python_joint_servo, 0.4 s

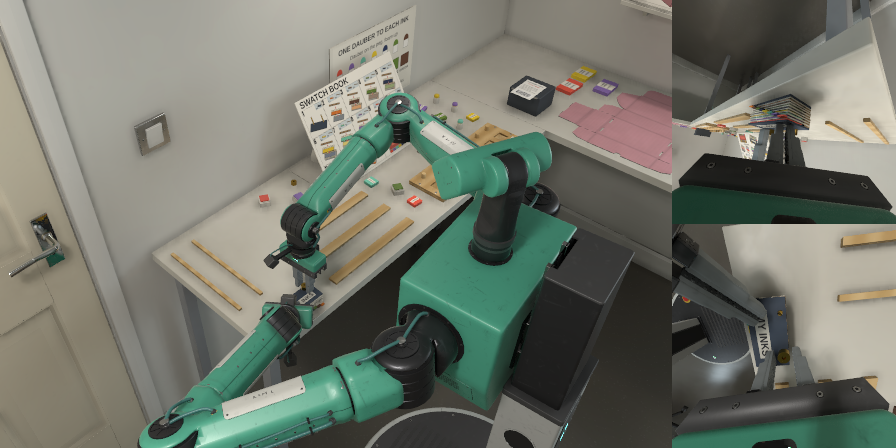R joints 99 14 -107 104 -85 73 0, 489 30 853, -1 0 -100, 100 -2 -1, 25. L joints 82 59 -108 135 -146 30 -136, 464 99 854, 42 -67 -61, 85 53 -1, 4. Torso joints 556. Base. Camera -232 839 2055, 45 -58 -68, -79 -61 0
right.servo_j([1.719, 0.239, -1.873, 1.821, -1.486, 1.275, -0.003])
right.gripper.move(0.025)
left.servo_j([1.435, 1.038, -1.885, 2.358, -2.541, 0.521, -2.366])
left.gripper.move(0.004)
torso.move(0.556)
base.move(0.000, 0.000, 0.000)

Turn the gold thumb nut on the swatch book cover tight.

right.servo_j([1.702, 0.245, -1.849, 1.821, -1.499, 1.300, -0.895])
left.servo_j([1.438, 1.035, -1.889, 2.356, -2.534, 0.525, -2.368])
left.gripper.move(0.007)
torso.move(0.555)
